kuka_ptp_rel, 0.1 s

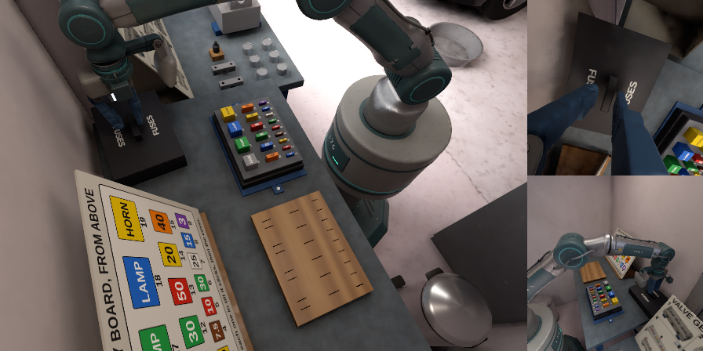R joints 2 46 56 0 78 -104, 726 -26 954, 0 0 -100, -98 -21 0, 28. Torso joints 64. Camera 602 475 1524, -19 -45 -88, -96 26 7

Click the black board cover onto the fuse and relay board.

PTP_REL {A1 0.04, A2 0.25, A3 0.44, A4 0.00, A5 -0.69, A6 -0.04}
